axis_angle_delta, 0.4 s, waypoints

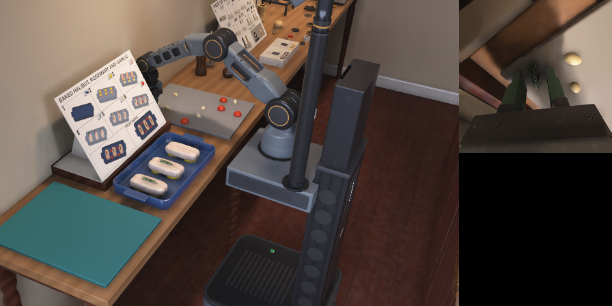R 628 -27 913, 0 0 -100, -34 -94 0, 34. Base. Camera -406 1572 1993, 32 -76 -56, -90 -43 6

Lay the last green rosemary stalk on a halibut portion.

position: 0.0 0.0 -0.8; rotation: 0.02 -0.90 0.45 0.2; gripper: 1.2
base: 0.0 0.0 0.0
